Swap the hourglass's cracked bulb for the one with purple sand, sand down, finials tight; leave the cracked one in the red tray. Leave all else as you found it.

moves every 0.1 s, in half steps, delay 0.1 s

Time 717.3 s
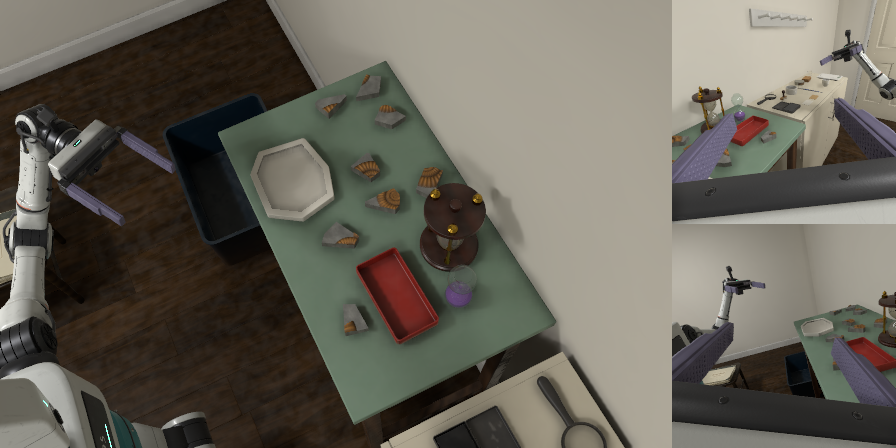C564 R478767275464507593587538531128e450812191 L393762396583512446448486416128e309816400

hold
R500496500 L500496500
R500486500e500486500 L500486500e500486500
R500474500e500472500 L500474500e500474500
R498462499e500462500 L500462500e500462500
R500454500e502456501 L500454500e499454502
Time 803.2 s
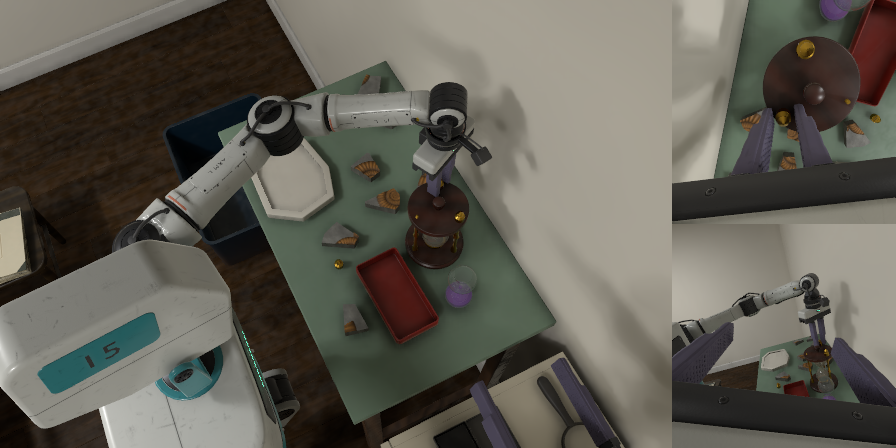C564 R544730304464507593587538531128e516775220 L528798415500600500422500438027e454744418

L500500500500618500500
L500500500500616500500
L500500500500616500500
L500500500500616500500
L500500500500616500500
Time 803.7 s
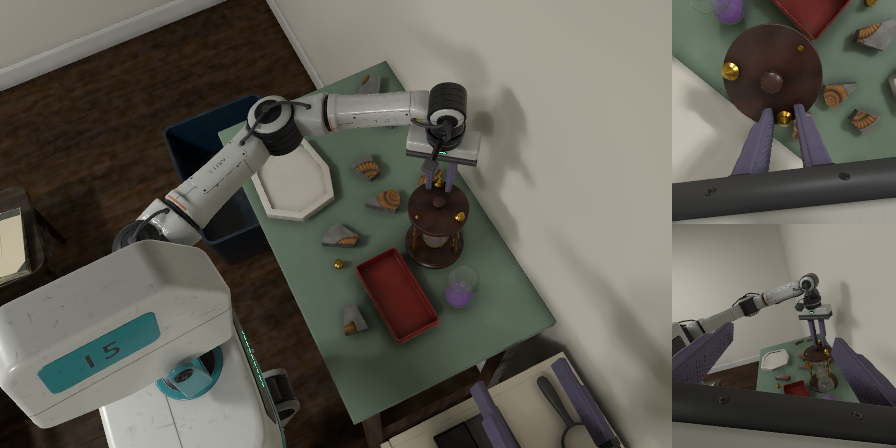C564 R544730304464507593587538531128e516775220 L528798415500600500406500533027e454744418

L500500500500614500500
L500500500502582501500
L500500500502534501500
L500498500500506500500
hold
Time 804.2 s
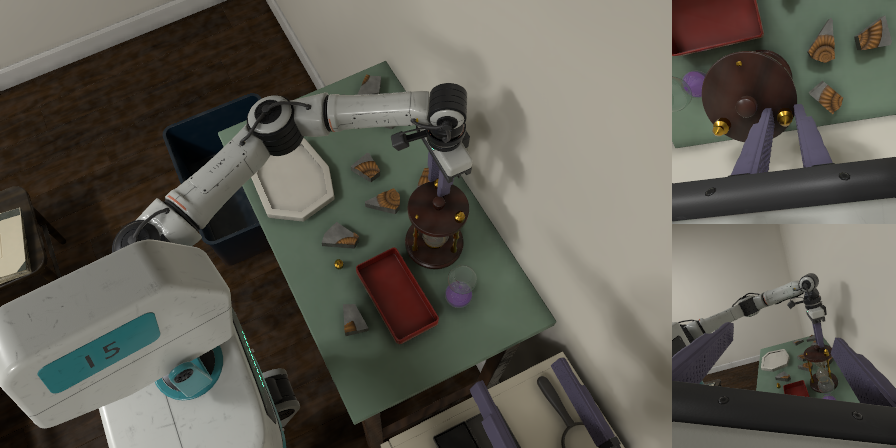C564 R544730304464507593587538531128e516775220 L528798415500600500460500591027e454744418

L499500502500500500473
hold
hold
hold
L501500498500498500500
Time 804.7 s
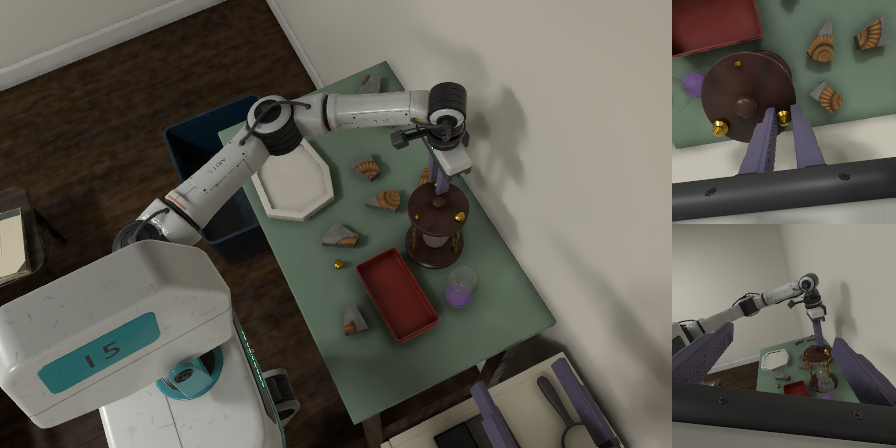C564 R544730304464507593587538531128e516775220 L528798416500600500460500592019e454744418

L501500498500464500500
L501500498500416500500
L501500498500390500500
L501500498500384500500
L500500500500384500500
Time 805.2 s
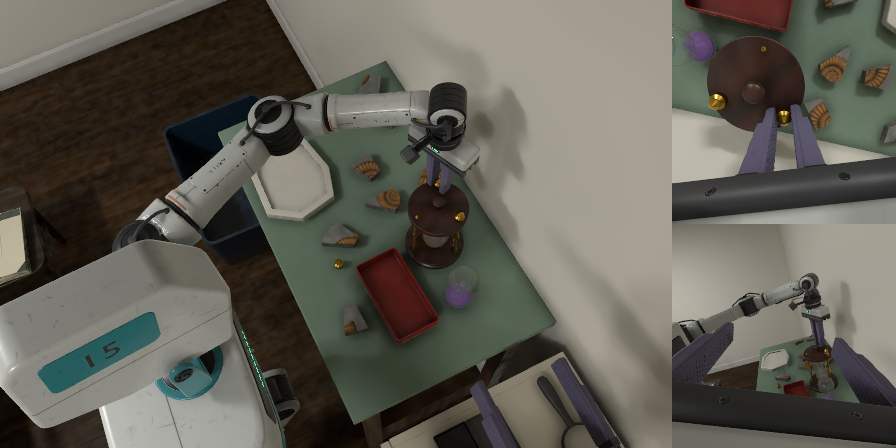C564 R544730304464507593587538531128e516775220 L528798416500600500419500558019e454744418

L500500500500384500500
L500500500500384500500
L500500500500384500500
L500500500500384500500
L500500500500382500500
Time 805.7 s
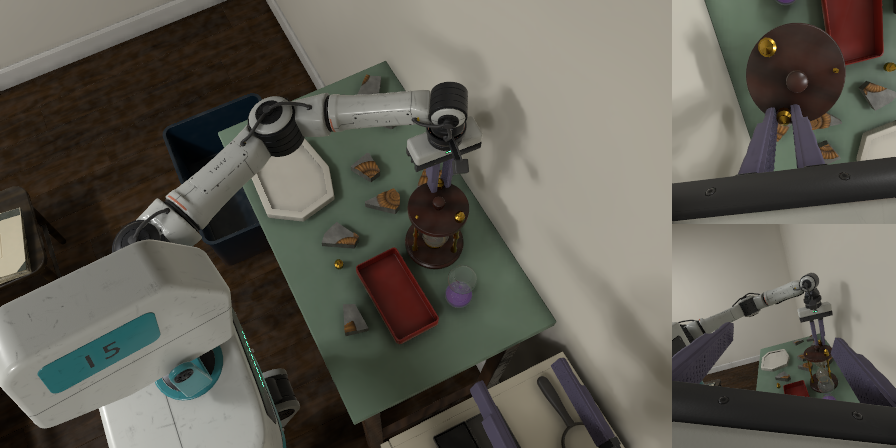C564 R544730304464507593587538531128e516775220 L528798416500600500412500453019e455744417

L498500499500382500500
L499500497500384500500
L499502497500384500500e495494502
L501502498500384500500
L501502498500384500500
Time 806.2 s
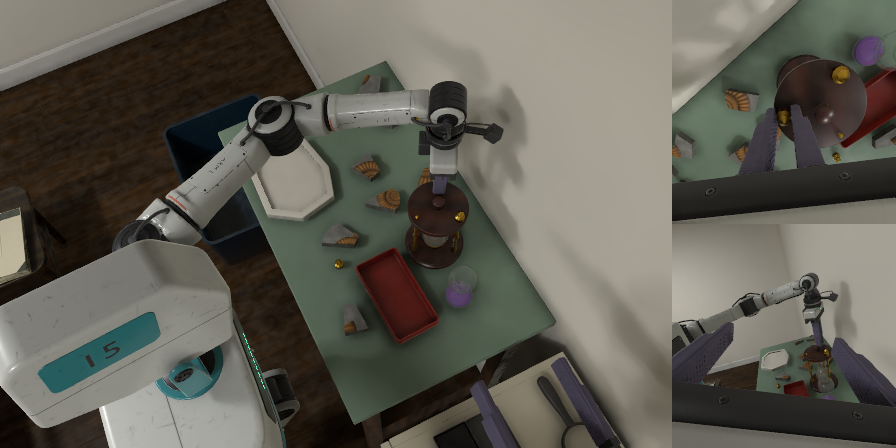C564 R544730304464507593587538531128e516775220 L528798416500600500504500400019e454743418

L499502497500384500500
L499502497500384500500
L501502498500384500500
L501502498500384500500
L501502496500382500500
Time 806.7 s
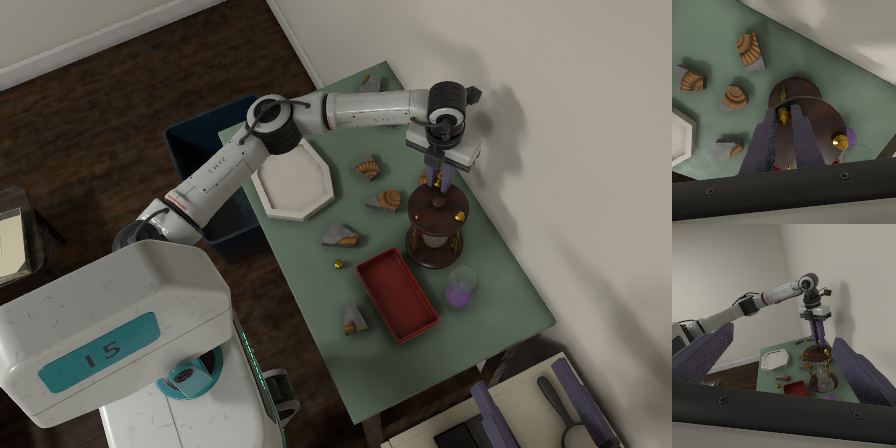C564 R544730304464507593587538531128e516775220 L528798416500600500595500470019e454743418

L501502496500382500500
L501502496498384499500
L501502496498384499500
L501502496498386499500
L501502496500420500500
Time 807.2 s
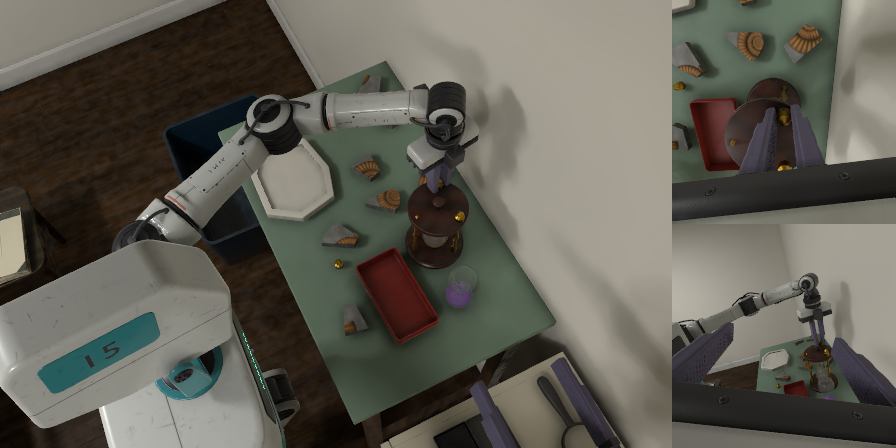C564 R544730304464507593587538531128e516775220 L528798416500600500576500565019e454743418

L501502496500466500500
hold
hold
L500500500500500500500
hold
hold
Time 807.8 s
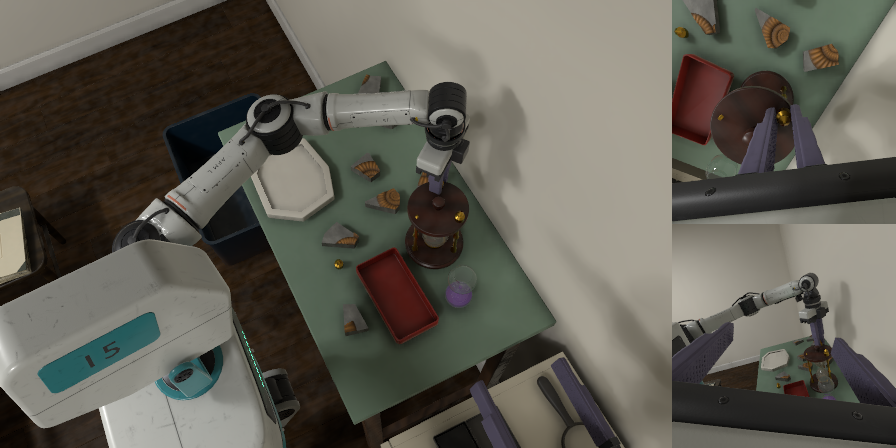C564 R544730304464507593587538531128e516775220 L528798416500600500547500588019e454743418

hold
hold
L501500498500500500510
L500500500500500500508
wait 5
L500500500
L501500498500526500500
L501502498498572499500
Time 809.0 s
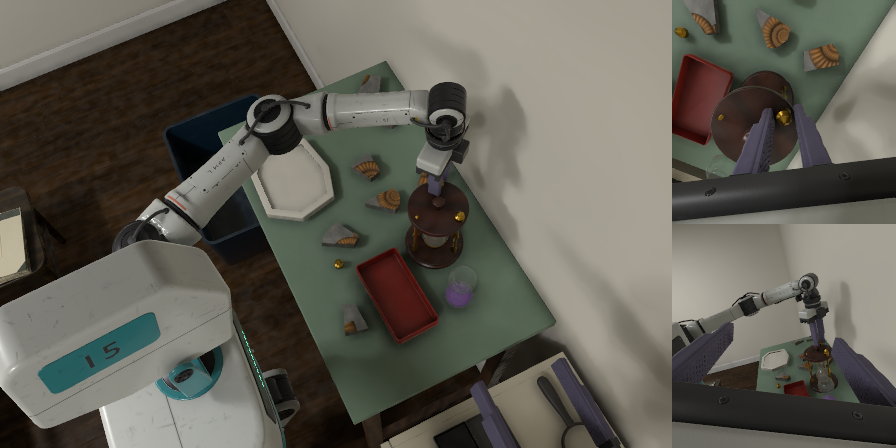C564 R544730304464507593587538531128e516775220 L528798416500600500550500587027e454743418

L503502499498600499500
L502500501500606500500
L501500498502608501500
L500500500500610500500
L500500500500610500500
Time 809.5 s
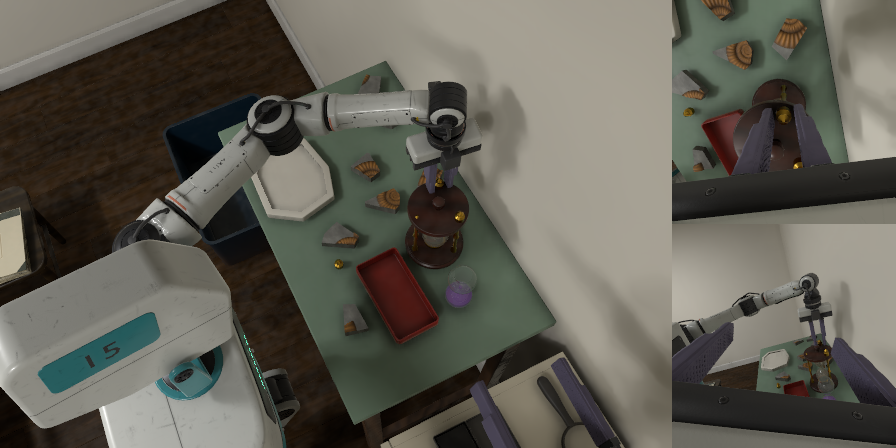C564 R544730304464507593587538531128e516775220 L528798415500600500598500520027e454744418

L500500500500608500500
L500500500500608500500
L500500500500608500500
L500500500500608500500
L500500500500608500500
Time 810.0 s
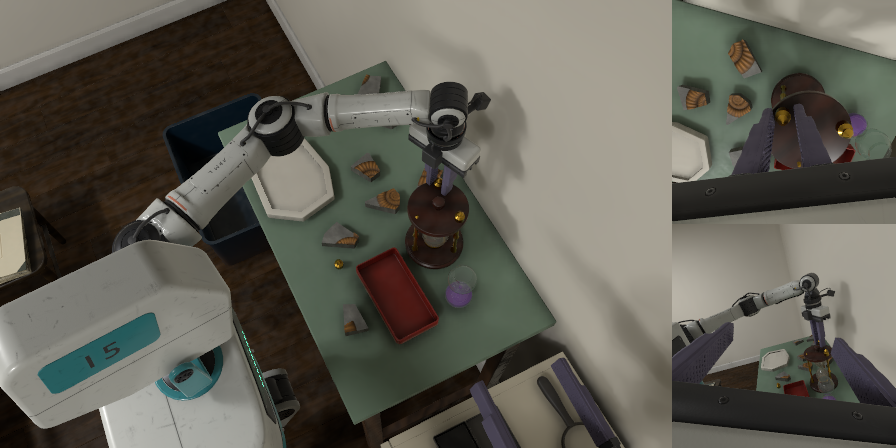C564 R544730304464507593587538531128e516775220 L528798415500600500567500426027e455744417

L500500500500608500500
L500500500500610500500
L500500500498610499500
L500500500498608499500
L499500502500608500500
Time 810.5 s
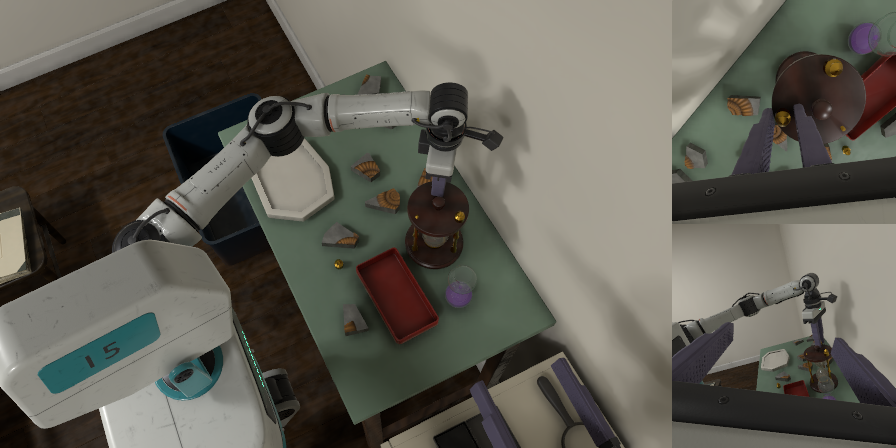C564 R544730304464507593587538531128e516775220 L528798415500600500469500405027e455744417

L500500500500608500500
L500500500500608500500
L500500500500608500500
L500500500500608500500
L500500500500608500500
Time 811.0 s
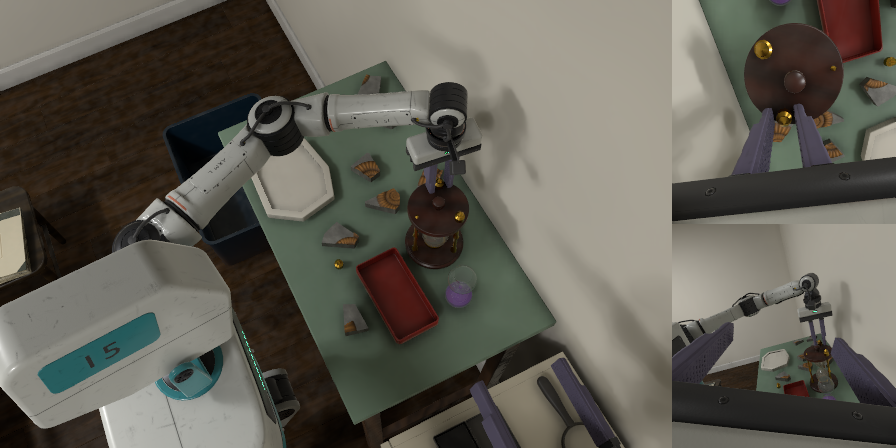C564 R544730304464507593587538531128e516775220 L528798415500600500402500478027e454744418

L500500500500608500500
L500500500500608500500
L500500500500584500500
L500500500500540500500
hold
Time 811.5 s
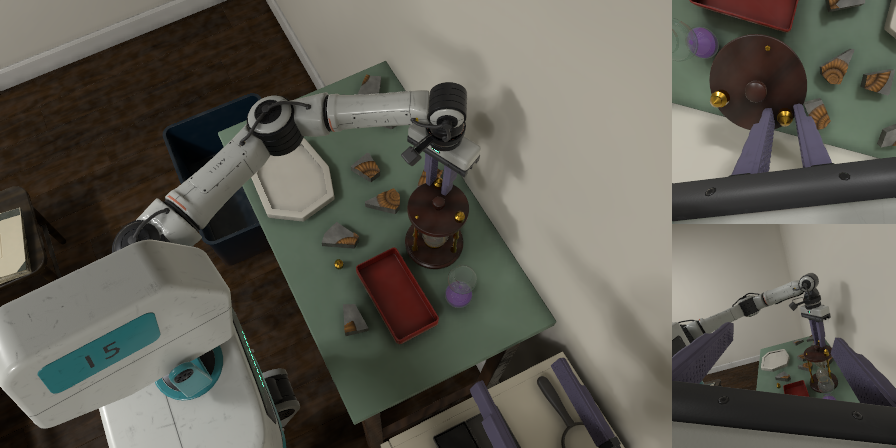C564 R544730304464507593587538531128e516775220 L528798415500600500429500570027e454744418

hold
L500500500500500500473
hold
hold
hold
hold
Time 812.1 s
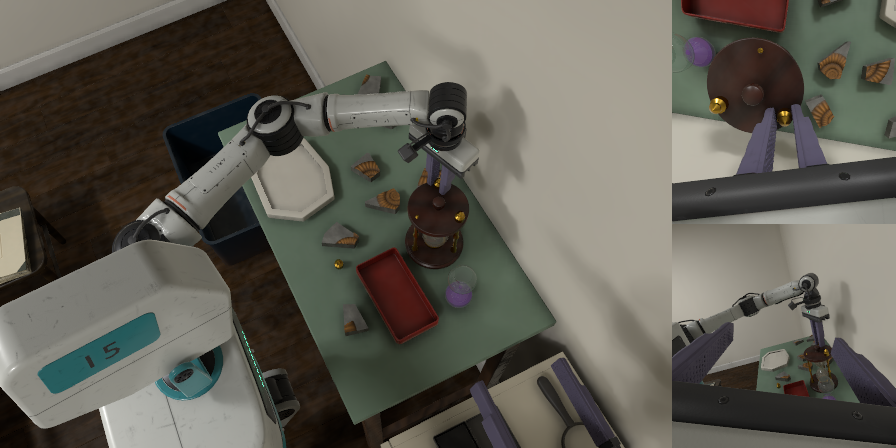C564 R544730304464507593587538531128e516775220 L528798416500600500430500571019e454744418

hold
L501500498500492500500
L501500498500454500500
L501500498500412500500
L501500498500394500500
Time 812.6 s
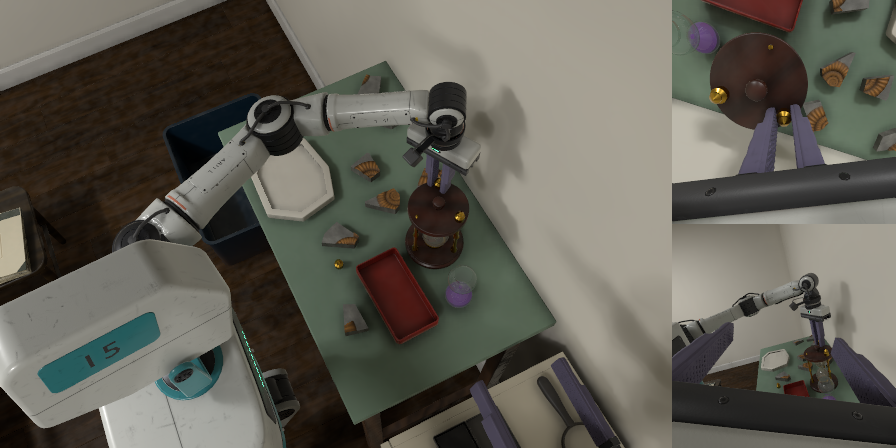C564 R544730304464507593587538531128e516775220 L528798416500600500414500551018e454744418

L500500500500392500500
L500500500500392500500
L500500500500392500500
L500500500500392500500
L498500499500392500500
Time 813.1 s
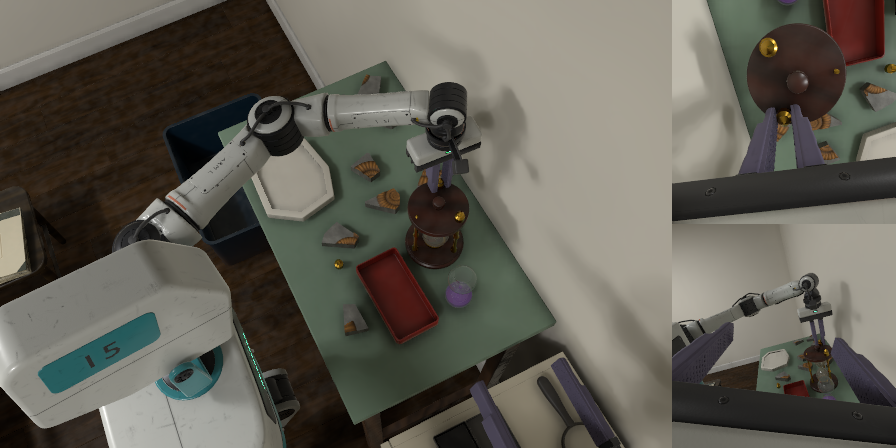C564 R544730304464507593587538531128e516775220 L528798416500600500412500453018e454744418

L498500499500392500500
L499500497499392502500
L501500498500390500500
L499500497500390500500
L499500497498392499500
